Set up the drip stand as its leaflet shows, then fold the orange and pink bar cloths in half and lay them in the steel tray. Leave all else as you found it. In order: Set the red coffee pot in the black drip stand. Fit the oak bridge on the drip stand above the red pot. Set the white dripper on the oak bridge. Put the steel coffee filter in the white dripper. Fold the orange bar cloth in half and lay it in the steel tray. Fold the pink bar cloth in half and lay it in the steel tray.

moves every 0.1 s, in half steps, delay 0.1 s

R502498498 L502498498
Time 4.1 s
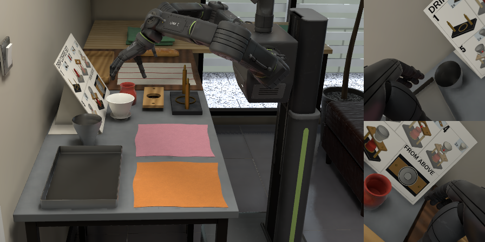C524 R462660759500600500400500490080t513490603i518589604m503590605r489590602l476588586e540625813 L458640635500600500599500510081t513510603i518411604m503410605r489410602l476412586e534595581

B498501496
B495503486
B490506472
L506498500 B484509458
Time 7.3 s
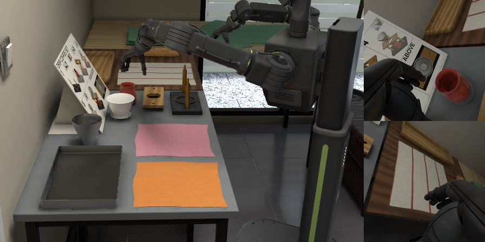C524 R544659793500600500410500544080t513490603i518589604m503590605r489590602l476588586e639625797 L454667724502600499583498445076t513505604i518416606m503416605r490416602l476416588e501612642

L459554567502506504500
L471542550504504504500
L482524527
L491510511502502502500
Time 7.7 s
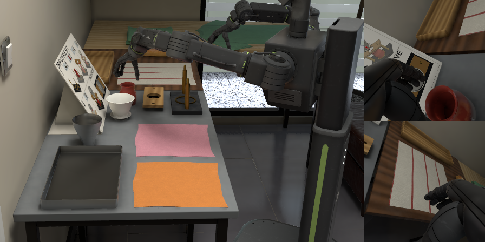C524 R544660793500600500410500544080t513490603i518589604m503590605r489590602l476588586e639625797 L448674734501600499582499442076t513505604i518416606m503416605r490416602l476416588e502620653

hold
hold
hold
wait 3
L502496494
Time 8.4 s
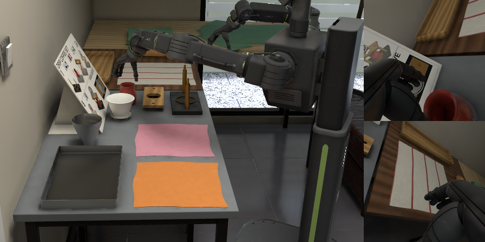C524 R544659793500600500410500544080t513490603i518589604m503590605r489590602l476588586e639625797 L447675735500600500581500442076t513505604i518416606m503416605r490416602l476416588e502622655

hold
hold
hold
hold
L502520496
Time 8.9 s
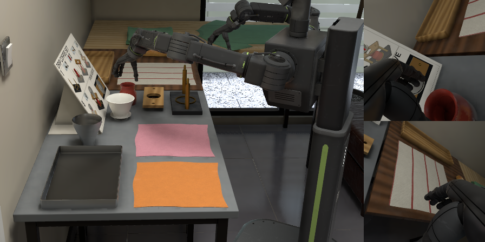C524 R544659793500600500410500544080t513490603i518589604m503590605r489590602l476588586e639625797 L447675735500600500581500442076t513505604i518416606m503416605r490416602l476416588e502622655

L500540494
L500554494e499524508
L500554494
L502536496
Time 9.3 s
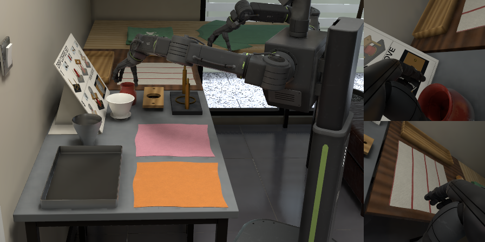C524 R544659793500600500410500544080t513490603i518589604m503590605r489590602l476588586e639625797 L447682734500600500581500442076t513505604i518416606m503416605r490416602l476416588e502624655

hold
hold
Lt500497500i500502500m500503500r500503500l500502501
L502500498t500491500i500508500m500508500r500508500l501507503
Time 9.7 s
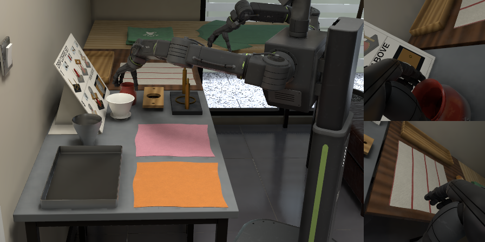C524 R544659793500600500410500544080t513490603i518589604m503590605r489590602l476588586e639625797 L447685734500600500581500442075t513504604i518417606m503417605r490417602l476416588e502626655

Lt500488500i500511500m500512500r500512500l501510504
Lt500489500i500510500m500512500r500512500l500510503
Lt500490500i500510500m500510500r500510500l500508501
Lt500491500i500502500m500501500r500503500l500503500
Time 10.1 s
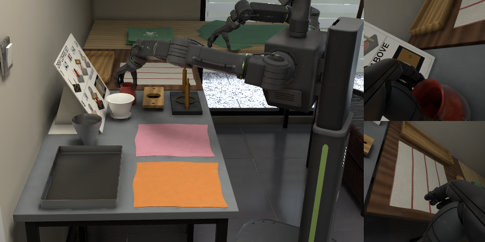C524 R544660793500600500410500544080t513490603i518589604m503590605r489590602l476588586e639625797 L447685734500600500581500442054t513494605i518427606m503428605r490430602l477428592e502626656

L502498496t501477497i500509499m500504499
Lt502464492i499516498m500508498r500498500
Lt503465492i499518498m500510498
Lt503465490i499523497m501515497r500502500l500502500
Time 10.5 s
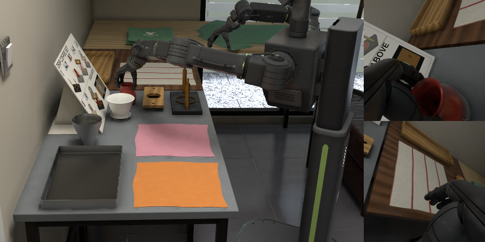C524 R544659793500600500410500544080t513490603i518589604m503590605r489590602l476588586e639625797 L447685734500600500581500442051t513490605i518426605m503427605r490431602l477429592e502626656

Lr500504500l500504500
hold
hold
Lr500505499
hold
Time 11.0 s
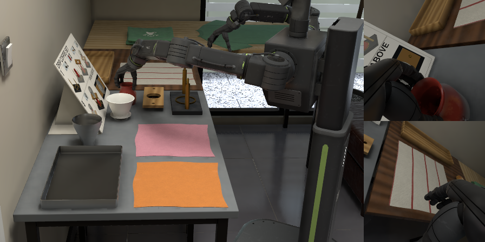C524 R544660793500600500410500544080t513490603i518589604m503590605r489590602l476588586e639625797 L447685734500600500581500442051t513490605i518427605m503427605r489433602l477433592e502626656

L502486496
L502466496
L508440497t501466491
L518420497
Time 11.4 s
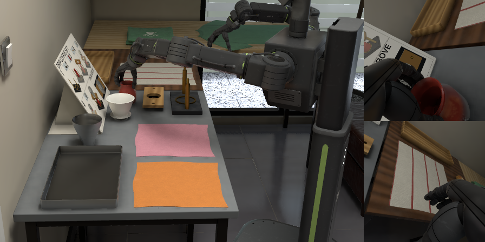C524 R543660793500600500410500544080t513490603i518589604m503590605r489590602l476588586e639625797 L447683734500600500581500442051t514490605i518427605m503427605r489434602l477433592e502625655

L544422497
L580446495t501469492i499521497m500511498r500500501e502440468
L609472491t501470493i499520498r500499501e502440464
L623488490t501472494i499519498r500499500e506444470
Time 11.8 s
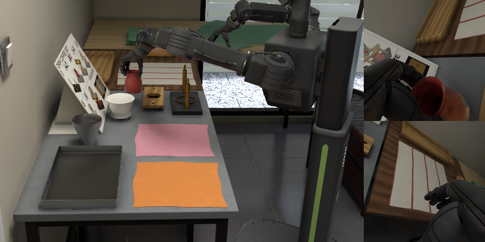C524 R544660793500600500410500544080t513490603i518589604m503590605r489590602l476588586e639625797 L456672734500600500581500442050t513490605i518427605m503429605r489436602l477433592e502617651

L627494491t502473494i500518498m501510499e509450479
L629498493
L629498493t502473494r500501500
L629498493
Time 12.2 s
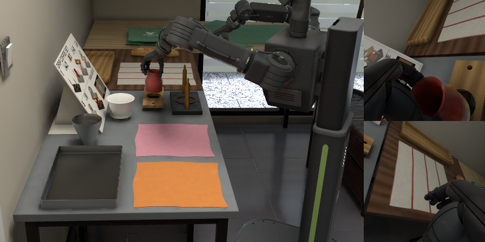C524 R544660793500600500410500544080t513490603i518589604m503590605r489590602l476588586e639625797 L477671734499600500581501442050t512490605i518427605m503428605r489435602l477433592e503607646

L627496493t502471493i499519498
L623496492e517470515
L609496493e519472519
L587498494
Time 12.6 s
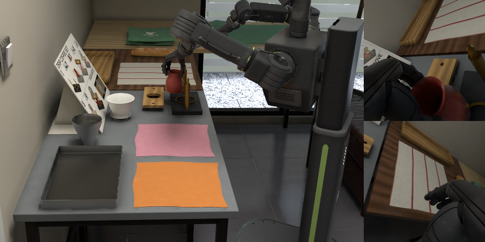C524 R544659793500600500410500544080t513490603i518589604m503590605r489590602l476588586e639625797 L500670733499600500581501442050t512490604i519427605m503428605r489436602l477433592e507601648

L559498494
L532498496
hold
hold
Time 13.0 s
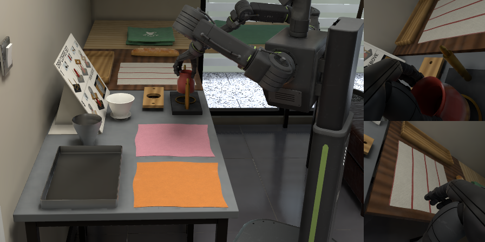C524 R543659793500600500410500544080t513490603i518589604m503590605r489590602l476588586e638625797 L507670733500600500581500442050t512490604i519427605m503428605r489436602l477433592e508599650

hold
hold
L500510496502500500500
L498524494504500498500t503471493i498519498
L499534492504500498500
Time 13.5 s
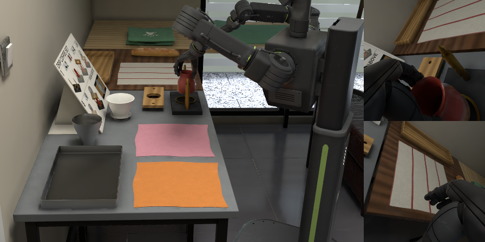C524 R544659793500600500410500544080t513490603i518589604m503590605r489590602l476588586e639625797 L507671733500600500581500442050t512490604i518427605m503428605r489436602l477433592e508599650

L499538492504500498500
L498540494504500498500
L500540496t502478496i499514499m501508499r500499500
L500530496t500492500i500505500m500503500r500499500e496514506
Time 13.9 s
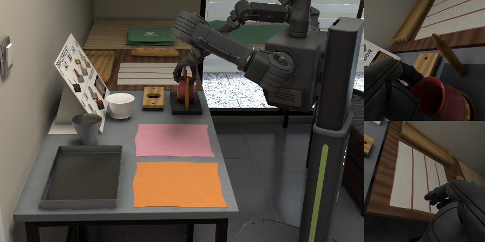C524 R544659793500600500410500544080t513490603i518589604m503590605r489590602l476588586e639625797 L507679732501600503581500442050t513490605i517427605m503429605r489436602l477433592e505605650

Lt500501500i500499500m500499500l500499500
Lt500501500i500499500r500499500l500498500
Lt500501500i500498500m500498500r500498500l500497500
L500498498t500502500i500498500m500497500r500497500l500497500
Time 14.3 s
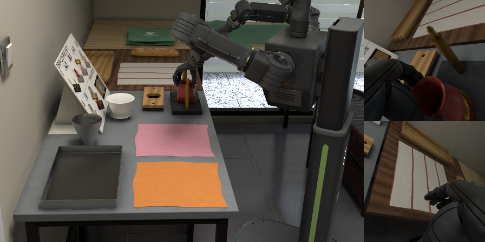C524 R544659793500600500410500544080t513490603i518589604m503590605r489590602l476588586e639625797 L507681732501600503581501442054t514493605i518425605m503427605r489435602l477432592e505605650

L500496498t500506499i500495500m500494500r500493500l500494500
Lt499511499i500490500m500490500r500486500l500490498
Lt499511500i500490500m500490500r500485500l500490496
L502498498i500495500m500495500l500492497
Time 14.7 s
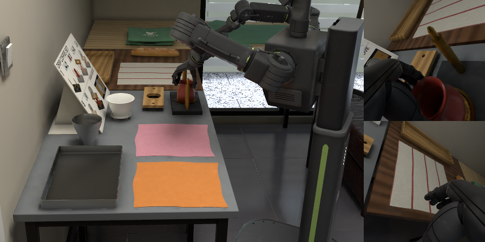C524 R544660793500600500410500544080t513490603i518589604m503590605r489590602l476588586e639625797 L507681732502600503581500442075t513503604i518414605m503417606r489421602l477421590e505605650

Lt500502500i500501500m500499500
Li500503500
Li500502500
Rt500499500i500501500
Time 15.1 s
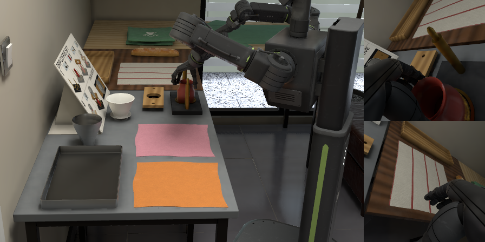C524 R544659793500600500410500544080t513490603i518589604m503590605r489590602l476588586e639625797 L507681732502600503581500442076t513505604i518416605m503416606r489417602l477417589e505605650

Rt500494498i500507497m500504498r500502499
Rt499487493i500511494m500511494r500508496l500504497
Rt500483489i500516489m500514491r500515491l499508494
Rt499486488i500515489m500513490r500515489l498514488
Rt499492492m500510492r500510492l498515486
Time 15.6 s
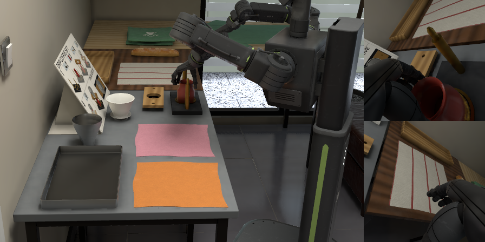C524 R544659793500600500410500544080t512477597i518599599m503599600r489598598l476590584e639625797 L507681732502600503581500442076t513505604i518416605m503416606r489417602l477417589e505605650

Ri500506494m500507494r500507494
Rt501498498m500504497l499505494
Rr500503498
R488502493500498500500t501505505i500492506m500494505r500493505l502494506 L500488498
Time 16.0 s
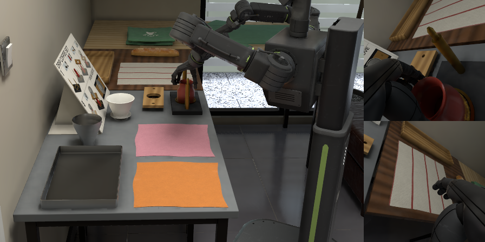C524 R544659793500600500410500544080t511469589i518610590m503610591r489610589l474605570e639625797 L507681732502600503581500442076t513505604i518416605m503416606r489417602l477417589e505605650

R465506488500496500500t501510508i500488509m500488509r500488509l502490511 L500470498
R433512479500492502500t501511509i500489509m500488509r500488509l502491509 L500452496
R404518471502488504500i500490507m500490507 L500438496
R384522466502486504500t500504503i500495503m500495503r500495503l500495504 L493432491502500502500t500493500i500506500m500505500r500506500l500505502
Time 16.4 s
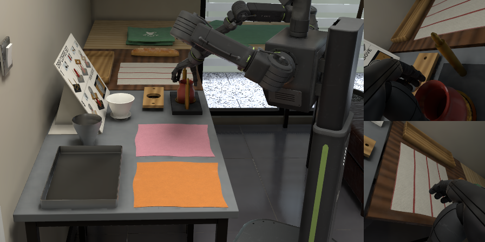C524 R539661791500600499409500542080t513477596i518600598m503600599r489600596l476597579e634622798 L507677732502600503581501442076t513505604i518416605m503416606r489417602l477417589e506603649

R374524461502484504500t500504502i500496502m500497502 L477426484504500504500t500488500i500511500m500510500r500512500l500510503e508464466
R370524461502484504500i500497501 L452442473505500508500t500487500i500511500m500511500r500512500l500512502
R370524459502484506500t500507502i500492503m500495502r500499501 L423468459509500515500t500488500i500511500m500512500r500512500l500511500
R373526457502484506500t500498499i500500501m500499500e374486473 L401494447511500517500t500494500i500511500m500512500r500505500l500507499
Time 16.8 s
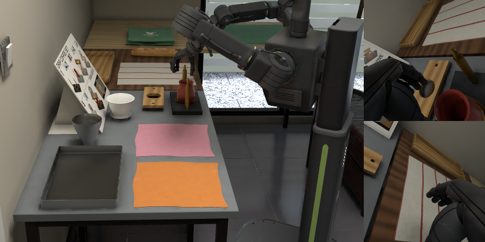C524 R518665786499600500406499534080t513484600i518594602m503595603r489595599l476592583e614616798 L503665730499600505581503442056t513494604i518426605m503425606r489427602l477428593e507598643

R375528451502484506500t500503501i500499500m500499500 L390508440511500519500t500495500i500505500m500505500r500505500l500502499
R382530440502482506500t500499500i500503498m500502499 L390512434513500521500t500496500i500504500m500505500r500504500l500501500e483526423
R393532425501480508500i500502499 L393514429512500523500
R406534409501478508500m500501500 L403514419514498523500t500497500i500503500
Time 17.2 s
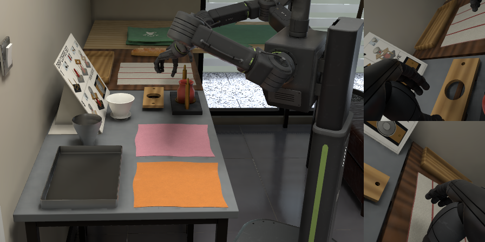C524 R497670778497600500403497524080t513486601i518591603m503593603r489595600l476592583e593614793 L485665721489599511580515442039t513487604i518435606m503435606r489435602l477435591e504601631

R421536394501478508500 L412516408514498523500t501487498i500508499m500505499
R436538385501478508500 L423516399516498525500t500499500i500500499m500501500e499550392
R448538378501476508500 L433518389516500525500i500498500m500499500
R458544379502478506500 L445524390514500525500
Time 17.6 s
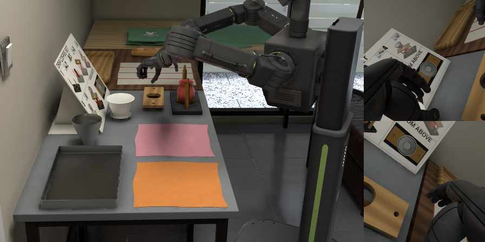C524 R482676762494600500401494512080t513485601i518594602m503594603r489595600l476592583e577617785 L468668707475595519577531445025t513478604i518441605m503439605r489436602l477436592e503608614

R466550385502478506500e435526452 L455534395514500523500e519586391
R474556410500484504500e447528458 L466544415511498517500e520580413
R484558443500490504500 L480550446507498511500e511564451
R494548474 L492542475e503538482
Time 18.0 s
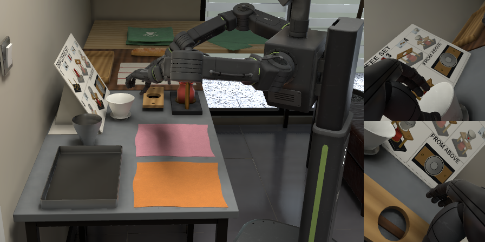C524 R475684742491600500400491499080t513485601i518594602m503594603r489595600l476592583e566621778 L460673689463589527572546448034t513484604i518438605m503437605r489436602l477436592e506620595

R501530492500498502500 L498526494
L502510500500500502500
hold
hold
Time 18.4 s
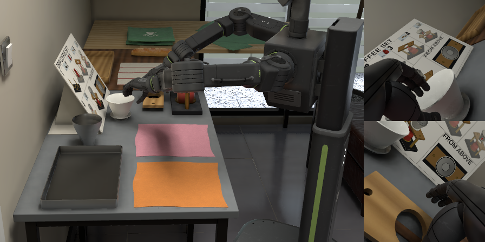C524 R474691739490599500401490497080t513485601i518594602m503594603r489595600l476592583e564625776 L458679686461588528571548449034t513484604i518438605m503437605r489436602l477436592e506625592

L502498500
hold
hold
R504498502 L504498502
R506496502 L504498504
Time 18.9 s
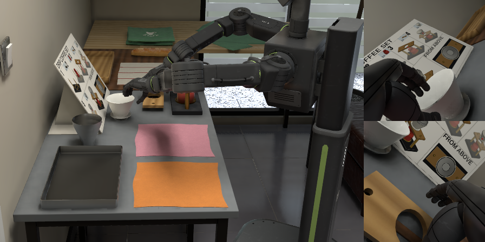C524 R474691739490599500401490497080t513485601i518594602m503594603r489595600l476592583e564625776 L458679686461588528571548449034t513484604i518438605m503437605r489436602l477436592e506625592

hold
hold
hold
hold
R500516500
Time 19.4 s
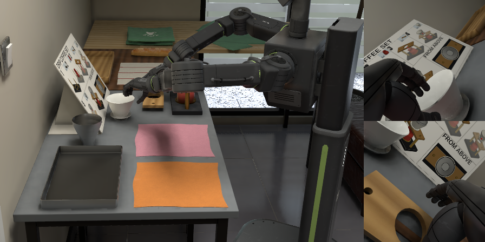C524 R474690739490599500401490497080t513485601i518594602m503594603r489595600l476592583e564625776 L458679687461588528571548449034t513484604i518438605m503437605r489436602l477436592e506625593

R500532502
R498542502
R498540502
R500528500
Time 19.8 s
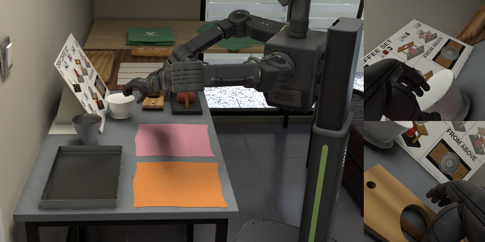C524 R474696740490600500401490497080t513485601i518594602m503594603r489595600l476592583e564627776 L458679687461588528571548449034t513484604i518438605m503437605r489436602l477436592e506625593

hold
hold
Rt500502501i500496502m500497501r500496502l500498502
Rt500508503i500490503m500491502r500490502l500493504
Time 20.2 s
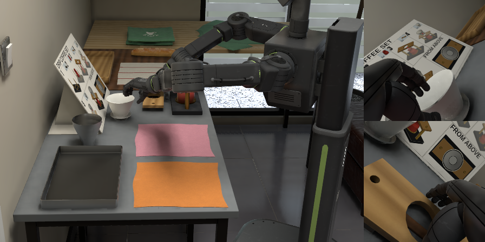C524 R474698740490599500401490497080t513485601i518594602m503594603r489595600l476592583e563630775 L458679687461588528571548449034t513484604i518438605m503437605r489436602l477436592e506625593

Rt500511503i500487503m500488502r500487502l501489506
Ri500495501m500490501r500489501l501490505 L502498500
Rt500495498i500506498r500499500
Rt500509502i500491502m500498501r500499500
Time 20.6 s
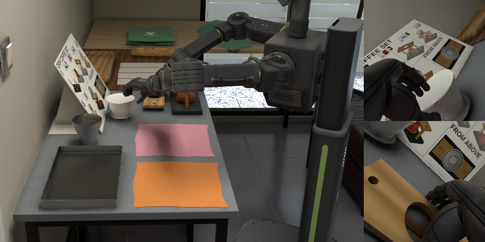C524 R474698740490599500401490497080t513490603i518585605m503584605r489584602l477578591e563630775 L458679687461588528571548449034t513484604i518438605m503437605r489436602l477436592e506625593

Rt500525503i500482503m500495501r500497501
Rt500538501i499476502m500492500r500495501
Rt500536501m500491500r500494501
Rt500541501i499473499m500485499r500495501l499499501
Ri500473499l499497501
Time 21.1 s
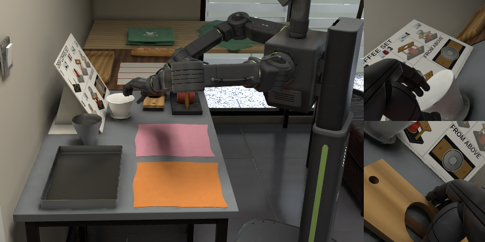C524 R474698740490599500401490497079t513492603i517583605m503584605r489584602l477577591e563630775 L458679687461588528571548449034t513484604i518438605m503437605r489436602l477436592e506625593

Rt500541501m501485499
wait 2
R502476500
R502448500
R502416500
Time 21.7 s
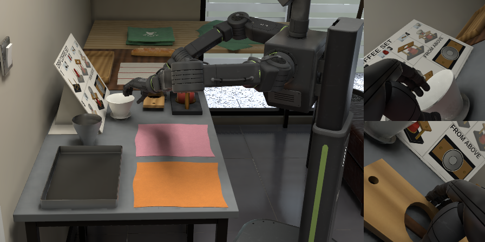C524 R473697740490600500401490497079t513491604i518582605m503583605r489583603l477574592e563628775 L458679687461588528571548449034t513484604i518438605m503437605r489436602l477436592e506625593

R504394498
R510378499
R522370495
R549378489500498500500
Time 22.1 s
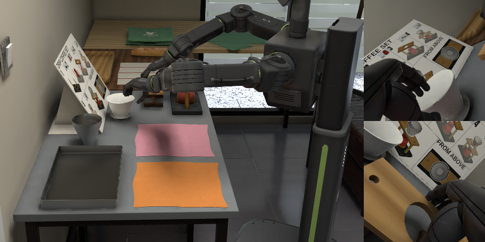C524 R474682740490599500401490497079t513491604i518582605m503583605r489583603l477574592e565620776 L458679687461588528571548449034t513484604i518438605m503437605r489436602l477436592e506625593

R579396483e556436528
R606420477500496500500e570442535
R622440474498496498500
R628458473498496498500
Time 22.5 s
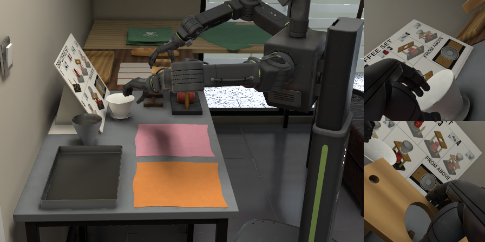C524 R484663737489599500401489496079t513491604i518582605m503583605r489583603l477574592e574609781 L458679687461588528571548449034t513484604i518438605m503437605r489436602l477436592e506625593

R622474472500496498500
R592502480500496498500
R555526488
R524530494
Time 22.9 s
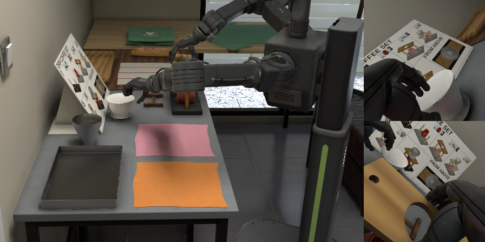C524 R504658733489599500401489494079t513491604i518582605m503583605r489583603l477574592e586605787 L458679687461588528571548449034t513484604i518438605m503437605r489436602l477436592e506625593

R510520497
hold
hold
hold
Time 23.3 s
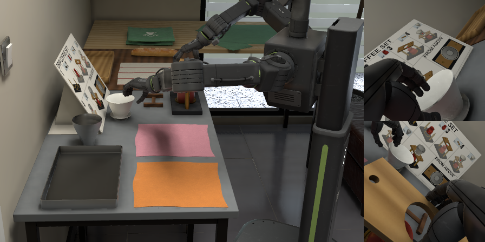C524 R507662732490599500401490494079t513491604i518582605m503583605r489583603l477574592e587607788 L458679687461588528571548449034t513484604i518438605m503437605r489436602l477436592e506625593

hold
R498506500502500498500
R496512502504498496500t499541501r501496500
R496520500506498496500
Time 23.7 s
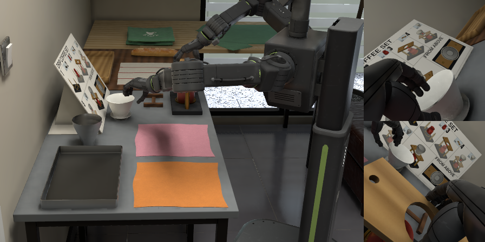C524 R507663732490599500401490493079t513491604i518582605m503583605r489583603l477574592e587607788 L458679687461588528571548449034t513484604i518438605m503437605r489436602l477436592e506625593

R500522500
R502524500
R502526500r501494501e492508499
R502526500
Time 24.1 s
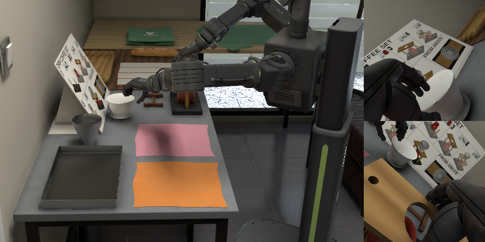C524 R506667732492600502401492492079t512491603i518582605m504583605r490584602l477574592e585608787 L458679687461588528571548449034t513484604i518438605m503437605r489436602l477436592e506625593

R502524500t500531503i499481501m500489500r500496501
R502518498t500510502i500494501m500496500r500499500
Rt500499500i500501500m500501500r500501500
Rt500499499i500501500m500501500r500502500l500502500
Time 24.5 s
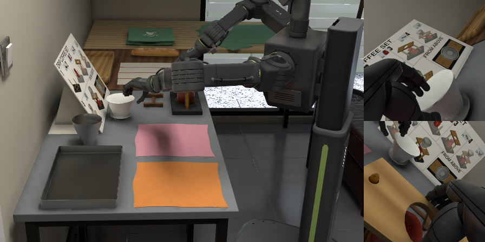C524 R506671732492600502401492492080t512490603i518583604m503583605r490584602l477574592e583610787 L458679687461588528571548449034t513484604i518438605m503437605r489436602l477436592e506625593

R504500500t500499499i500502500m500502500r500502500l500503499
R502498500t500499499i500502500m500502500r500503500l500503499
R502496500t500495497i500503500m500507499r500507499l500506497
Rt497493496i500511496m500510497r500510497l499512494
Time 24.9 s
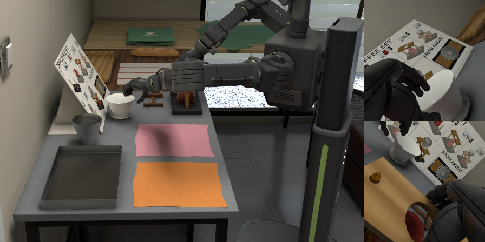C524 R506671732492600502401492492080t512488602i518586604m503586605r490586602l477576592e583610787 L458679687461588528571548449034t513484604i518438605m503437605r489436602l477436592e506625593

Rt500495497i500509496l499516491
Rt501498499i500505497l500513492
Rt502501501r500501499l500509494
Rt502502501
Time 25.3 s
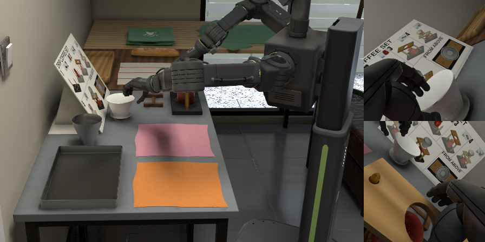C524 R506671732492600502401492492080t512482599i518595601m503595602r490596599l477589585e583610787 L458679687461588528571548449034t513484604i518438605m503437605r489436602l477436592e506625593

Rt501501501
Rt500500501
Rt499500500
hold
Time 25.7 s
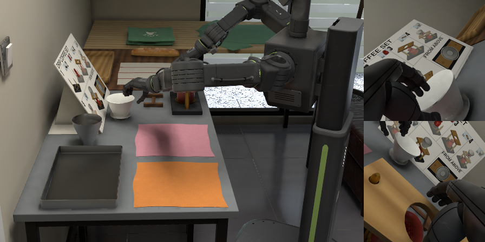C524 R506671732492600502401492492080t513484600i518595600m503596602r490596599l477593582e583610787 L458679687461588528571548449034t513484604i518438605m503437605r489436602l477436592e506625593

hold
R504480498
R504462500500502500500
R509444513498506498500
R516438531498514498500
R526432556496524494500
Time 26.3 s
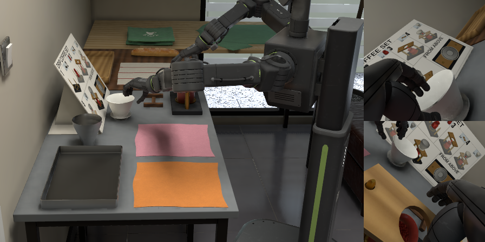C524 R507665733492600502400492494080t513484600i518595600m503596602r490596599l477593582e587606787 L458679687461588528571548449034t513484604i518438605m503437605r489436602l477436592e506625593

R533428574496532494500
R538426585497536492500
R538430585497536492500e559476510
R531442570499532492500
